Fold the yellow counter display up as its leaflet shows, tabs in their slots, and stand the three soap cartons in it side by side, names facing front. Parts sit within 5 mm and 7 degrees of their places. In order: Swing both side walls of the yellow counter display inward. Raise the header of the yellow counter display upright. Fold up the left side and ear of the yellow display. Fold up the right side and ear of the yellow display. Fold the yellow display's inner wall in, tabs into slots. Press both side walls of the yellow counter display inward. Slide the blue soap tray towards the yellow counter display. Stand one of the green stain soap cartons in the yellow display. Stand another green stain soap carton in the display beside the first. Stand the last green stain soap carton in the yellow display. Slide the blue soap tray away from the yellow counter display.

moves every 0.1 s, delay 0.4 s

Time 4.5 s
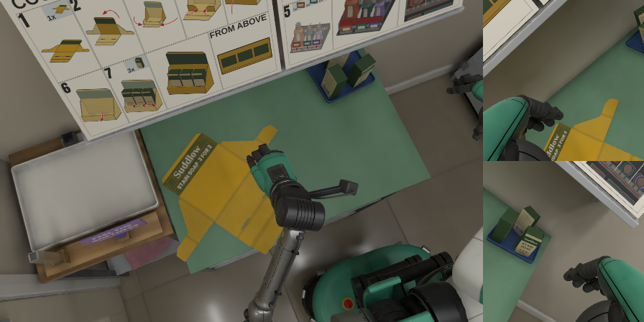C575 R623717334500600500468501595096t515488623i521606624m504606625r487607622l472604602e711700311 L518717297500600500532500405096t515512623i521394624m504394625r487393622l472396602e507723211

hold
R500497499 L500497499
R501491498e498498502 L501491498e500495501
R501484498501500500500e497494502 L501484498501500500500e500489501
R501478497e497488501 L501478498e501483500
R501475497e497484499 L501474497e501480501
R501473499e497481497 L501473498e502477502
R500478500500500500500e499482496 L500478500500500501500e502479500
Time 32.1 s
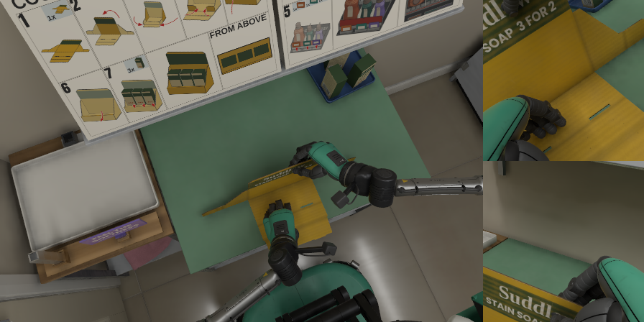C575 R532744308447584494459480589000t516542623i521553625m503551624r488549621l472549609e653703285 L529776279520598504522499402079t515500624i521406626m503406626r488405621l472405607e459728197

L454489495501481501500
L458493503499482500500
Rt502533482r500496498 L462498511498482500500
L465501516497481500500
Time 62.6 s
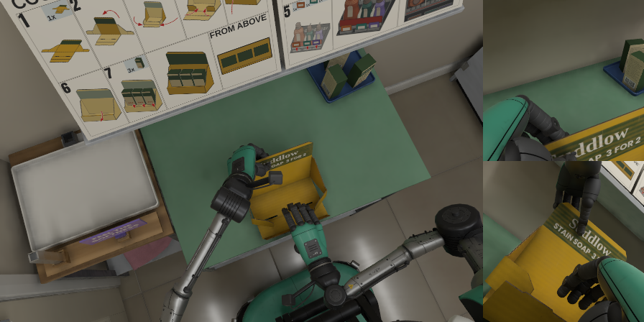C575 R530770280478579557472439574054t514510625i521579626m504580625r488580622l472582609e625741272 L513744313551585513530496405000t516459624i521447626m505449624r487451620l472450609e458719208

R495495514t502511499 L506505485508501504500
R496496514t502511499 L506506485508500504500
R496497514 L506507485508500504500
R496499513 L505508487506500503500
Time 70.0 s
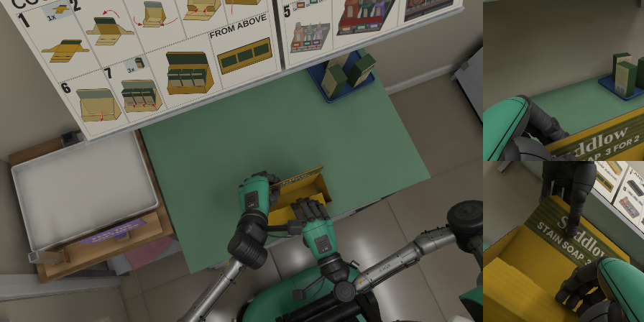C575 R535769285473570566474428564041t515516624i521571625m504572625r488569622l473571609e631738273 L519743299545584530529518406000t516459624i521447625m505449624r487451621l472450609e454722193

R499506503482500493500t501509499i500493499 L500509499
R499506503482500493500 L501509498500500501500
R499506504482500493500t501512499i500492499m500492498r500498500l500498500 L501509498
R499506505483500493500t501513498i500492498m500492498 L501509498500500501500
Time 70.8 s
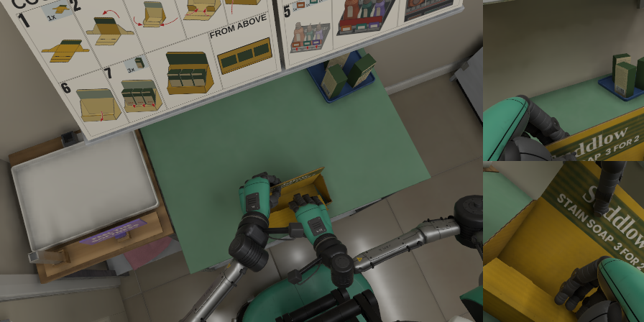C575 R535773285489596527464470589034t515520624i521568625m504571625r488565622l473567609e632735276 L519743298544584531529519406000t516459624i521448625m505449624r487451621l472450609e454722192

Rt501520495i500488496m500489496r500497499
Rt502521495i500487496r500496498
Rt502523494m500490497
hold
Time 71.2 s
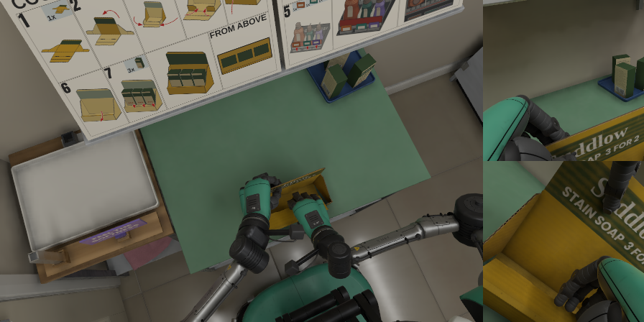C575 R535774285493598518463481591031t515521624i521566625m504569626r488563622l473564609e631734277 L519743298544584532529520406000t516459624i521448625m505449624r487451621l472450609e454722192

Rt502524494i499486496m500489497r500498500
R500502501t502525493i499485495m500489496
hold
Rt502527492i500483494m501488495r501497499
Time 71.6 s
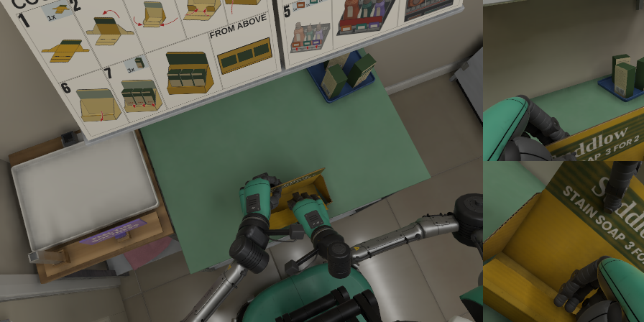C575 R535774285493598518463481591030t515522624i521566625m504568626r487562621l473562609e631734277 L519743298544584532529520406000t516459624i521448625m505449624r487451621l472450609e454722192

Rt503528491r501496499
hold
Rt502529491i499482494
Rt502528491m500487495
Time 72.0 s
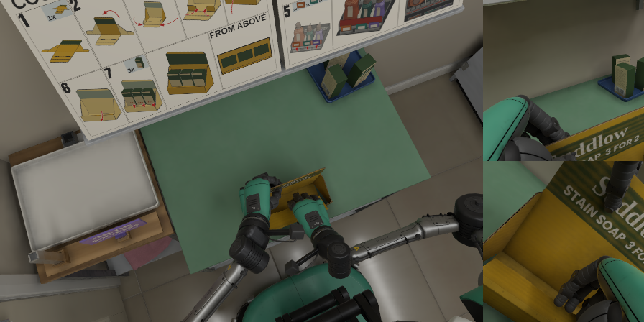C575 R535774285493598517462481591029t515524624i521566626m504568627r487562621l473562609e631734277 L519743298544584532529520406000t516459624i521448625m505449624r487451621l472450609e454722192

Rt502527491i499483494m500488495
Rt502525493i499484495m500489496r500497499
Rt502523493i499485495 Lr502505498
Rt501521494i499486495m500490496
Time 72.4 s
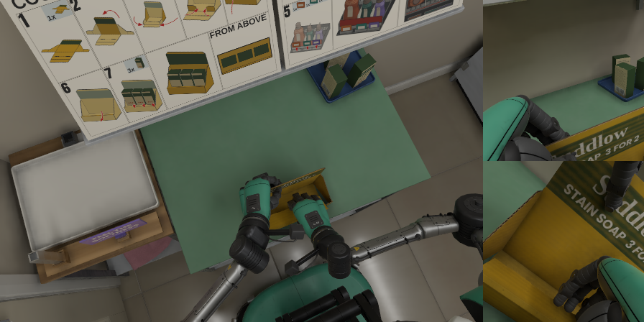C575 R536774285494598517463482591028t516525623i522566626m505568627r488562621l473562609e631734277 L519743298544584532529520406000t516459624i521448625m505449624r487451621l472450609e454722192

R499499502504500502500t501510498i500494498m500495498r500499500e501498502
R499496503509500504500t501500500i501500500m500501500r501500500 Lr500504498
Rt501500500i500501500r500501500l500501500
R499500503499500500500t500502499
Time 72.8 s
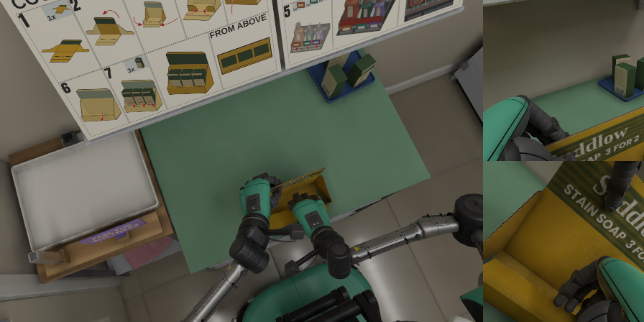C575 R535774285494598517463482591027t516525623i521566626m504568627r488562621l473562609e631734277 L519743298544584532529520406000t516459624i521448625m505449624r488451621l472450609e454722192

R499503504492500497500
R498505505487500495500
R498505504485500494500t499504500i500496499m500496498r500501500l500502500
R499506504485500494500t500509500i500494499m500495498r500498500l500499500
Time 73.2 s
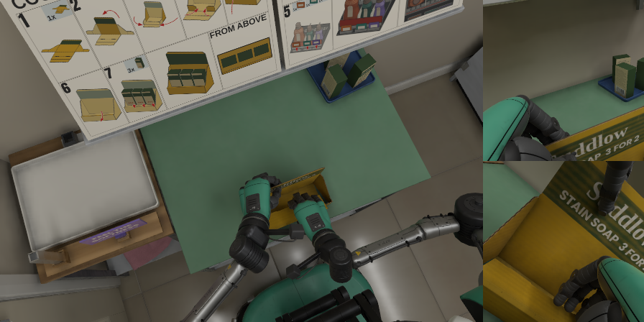C575 R535773285490596525463473589032t516521624i522567626m504569627r488562621l473562609e631734277 L519743298544584532529520407000t516459624i521448625m505449624r488451621l472450609e454722192

R499505503490500496500t501514498i499492498m500494498
R499503502495500498500t501514497
Rt501510498m500496499r500498500l500498500
Rt501504500i500497500m500498500r500498500l500498500
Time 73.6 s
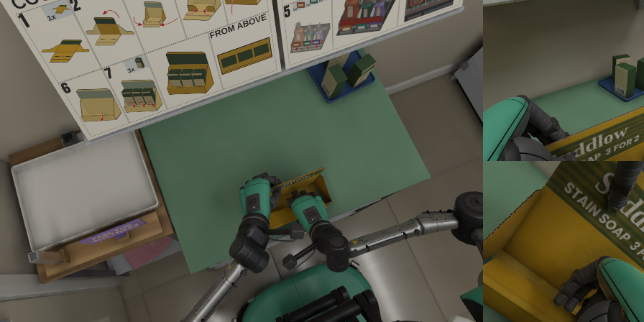C575 R535775286497600509462490592031t516522623i521566626m504569626r488563621l473564609e630733278 L519743298544584532529520407000t516459624i521448625m505449624r488451621l472450609e454722192

Rt500500501i501499500m500500501
Rt500499501i501500501
R500503501499501500500t501505499i500498500
R501507499497502499500t501507498m500499499
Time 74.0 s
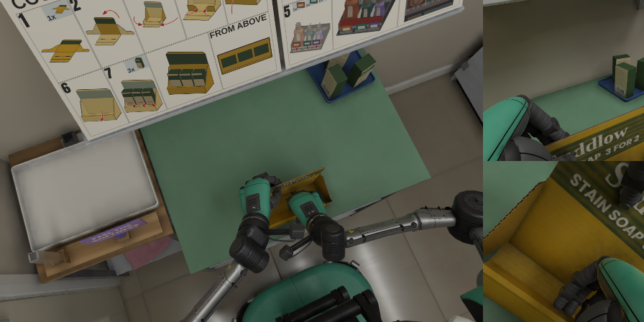C575 R535776286501600500462501592019t515528623i520562624m504563624r488560621l473562609e629733278 L519743298544584532529520407000t516459624i521448625m505449624r488451621l472450609e454722192

R501509499496501498500i500496499m500497499r500498500l500498500
R500509500496500498500t500504500i500498500r500497500l500497500
R499507500496500499500t500501500
Ri500501500
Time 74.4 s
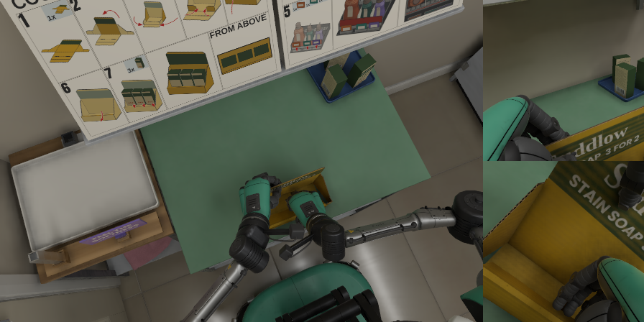C575 R535776286500600499462501593021t515526624i521561625m504563625r488559621l473561609e629733278 L519743298544584532529520407000t516459624i521448625m505449624r488451621l472450609e454722192

Rm500501501r500501500
Rt500501500i500500501m500500501l500499500
R500501501t500500501i500499500
Ri500499500
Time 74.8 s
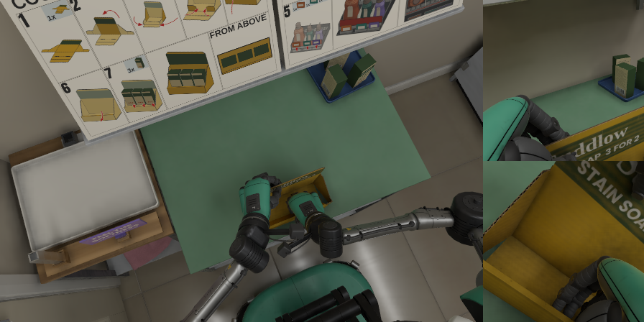C575 R535779285503600494463507593015t516529624i521559625m504560624r488557621l472558609e628734278 L519743298544584532529520407000t516459624i521448625m505449624r488451621l472450609e454722192

R500501500501500500500t501510498i500494498m500497499r500499500
R501501499t502525491i499487495m500493497r500498499e501498502
R501501497504500501500t504537482i499480491m500490495r500496498 Lr501505498
R501500498508500503500t504536482i499480491m500489495r501495498
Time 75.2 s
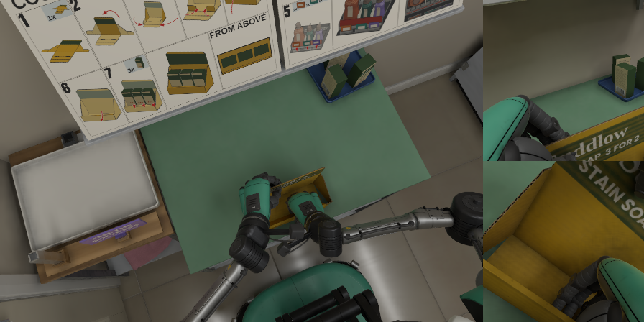C575 R535779285503600493463507593016t515529624i521560626m504560625r488558621l472557609e628734278 L519743298544584532529520407000t516459624i521448625m505449624r488451621l472450609e454722192

R501500498512500505500t504535483i498479491m501489496l500498500
R500498498515500506500t504530485m501491497r501496499l500497500
R501498497515500506500t504531484
R501499496514500506500i495481491r500495498l501497499
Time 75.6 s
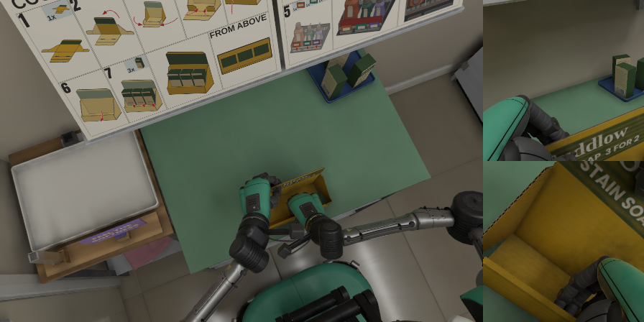C575 R536779284502600496463505593009t516534623i521557625m504558624r487557621l472557609e629734278 L519743298544584532529520407000t516459624i521448625m505449624r488451621l472450609e454723192

R501499498506500503500i496481490m500491495r500494498l502496499
R500499500494501498500
R499499503485501494500e494494506
R499500504482501492500 L500509499499500500500
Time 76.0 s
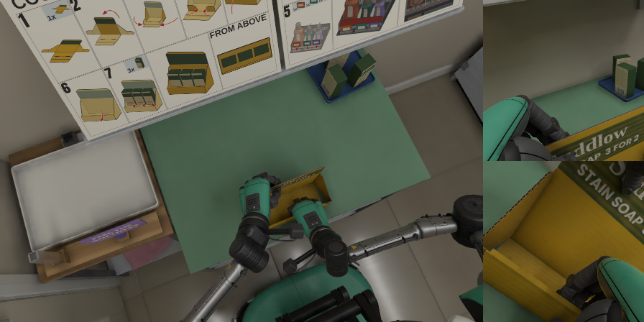C575 R536779284495599515463484592001t516538622i524554625m505555624r488556621l472557610e631735276 L519743298544584532529520407000t516459624i521447625m505449624r488452621l472450609e454723192

R499500503486501494500
R500500502
hold
hold
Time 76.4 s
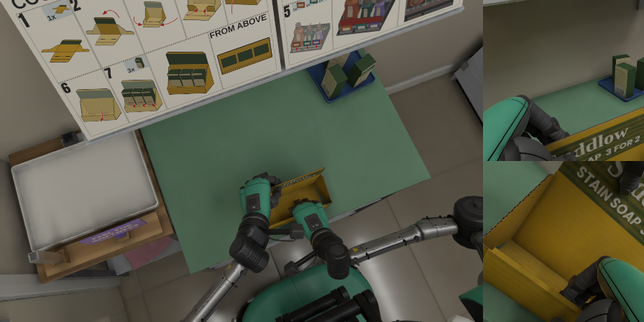C575 R536779283496599511463488592001t516538622i521554625m504555624r487555621l472556609e631735276 L519743298544584532529520406000t516459624i521448625m505449624r488451621l472450609e454723192

Rt503528486i499483492m500492496r501495498 L500505500t499477489i498521489m500503498r501504498
Rt502521491i499487494m500494497r501496498 L500502500t500493498i499506498m500501500r500501499
Rt502516494i499489496m500496498r501496499l501499500 L500502500t500501500i500499500m500499500r500499500l500499500
Rt501513496i499491497m501497499r500497499 L498499499t500501500i500499500m500499500r500499500l500498500
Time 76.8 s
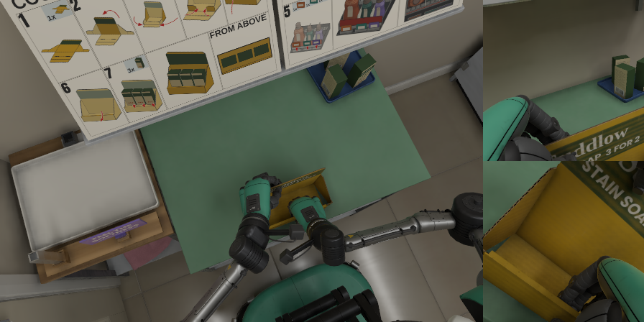C575 R536779283501600499463501593001t516538622i521554624m504555624r488555621l473554609e629734277 L519743298544584532529521407000t516459624i521448625m505449624r488451621l472450609e454722192

Rt501511496i500492497m501498499r500498499 L489483496t500501500i500498500m500498500r500498500l500497500
Rt501510496i500493497 L480465493500501501500t499502500i500498500m500497500r500497500l500497500e486475492
Rt501509497i499494497m500499499l499500500 L479462491501507504500t499506499i500493499m500493500r500492500l500494500
Rt500508498m500499500r500499500 L482471489502513506500t499508500i500493500m500492501r500489500l500491500
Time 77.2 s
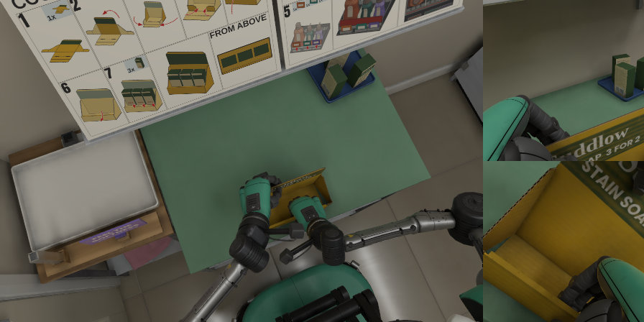C575 R536779283501600499463501593002t516537622i520554624m504554624r488554621l473554609e629734277 L519743298544584532529520406000t516460624i521446626m504448625r487451621l472450609e454722192

Ri500495498 L487484485502516507500t499505500i500494500
Rt501509498i500493498m500498500 L489493482502517508500r500494500l500493500
Rl500499500 L493501480502517508500l500495500
L495505480503517508500l500497500
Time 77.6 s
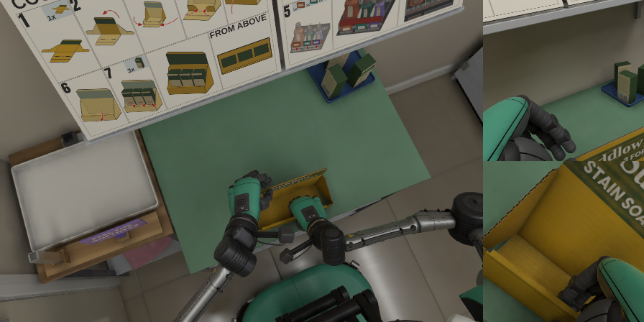C575 R536779283501600499463501593003t516536623i521554624m504555624r488554620l473554609e630734277 L513731295543586529522521405007t515465624i521442625m504443625r488445621l472444609e450714189

L499510479502517508500
Ri500492497m500497499 L501513480502516508500
L503514480502516508500
L503515480502517508500t500501500
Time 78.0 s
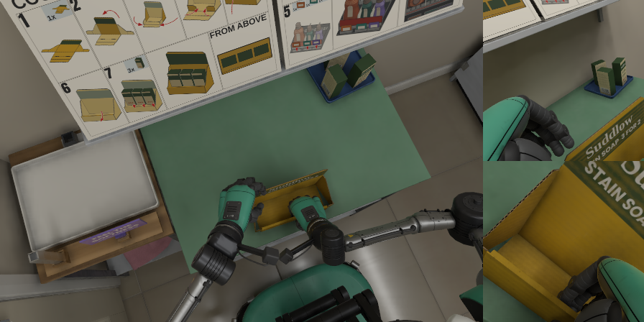C575 R536779283501600499463501593004t515536623i521554625m504555625r488554621l472553609e629734277 L508729287539590522497525403015t515468624i521437626m504438626r487437621l472436609e446707181

L504516481502517508500
L504519485502517508500
L507526494502517508500
L509533503502517508500
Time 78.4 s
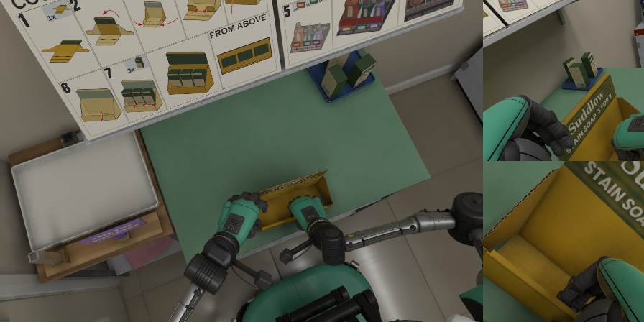C575 R536779283501600499463501593003t516536624i522554625m504554625r488554621l472553609e629734277 L509734278532593517471527408015t515468624i521437626m504438626r487437621l472435609e445703175

L512538509503517508500
L512539511503517509500
L512539511502516509500e508519526
L511536510502515508500e508515525
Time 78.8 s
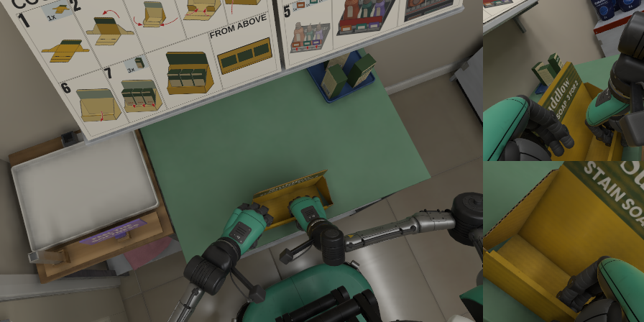C575 R536779283501600499463501593003t516536624i522554625m504554625r488554621l472553609e629734277 L511744274525596512447524419016t515469624i521437626m504438626r487437621l472435609e445704174

L507523507502510505500
hold
L500500500
hold
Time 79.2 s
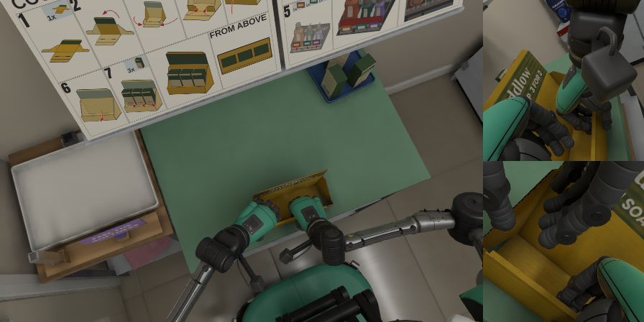C575 R536779283501600499463501593003t516536624i522554625m504554625r488554621l472553609e629734277 L515760278516598510427519435016t515469624i521437626m504438626r487437621l472435609e448713184

hold
hold
hold
L500499499
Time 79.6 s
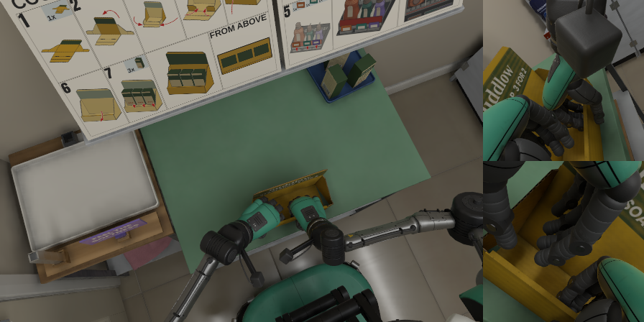C575 R536779283501600499463501593003t516536624i522554625m504554625r488554621l472553609e629734277 L516764279514598511422518440016t515469624i521437626m504438626r487437621l472435609e450716188

hold
L500499500
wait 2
L503508503500502500500
L506517506500504500500
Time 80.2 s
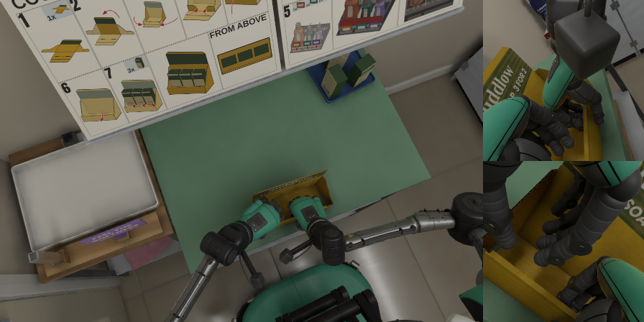C575 R536779283501600499463501593003t516536624i522554625m504554625r488554621l472553609e629734277 L516764279514598511422518439016t515469624i521437626m504438626r487437621l472435609e450716188

L505521505500504500500
L502517502
L500513499
Rt500510497m500498500
hold
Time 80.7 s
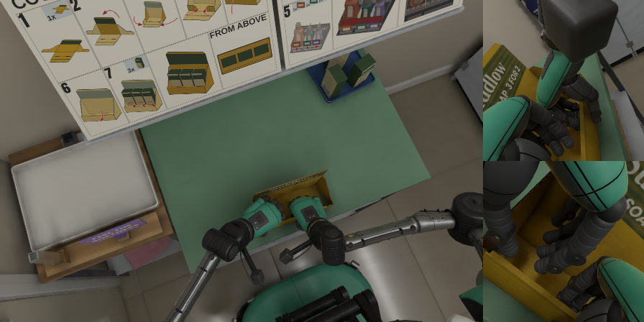C575 R536779283501600499463501593003t516536624i522554625m504554625r488554621l472553609e629734277 L518768281514598510420518442016t515469624i521437626m504438626r487437621l472435609e451718190

Lt503502502
L500501499
L500503499t504502502
L500505499t505503501
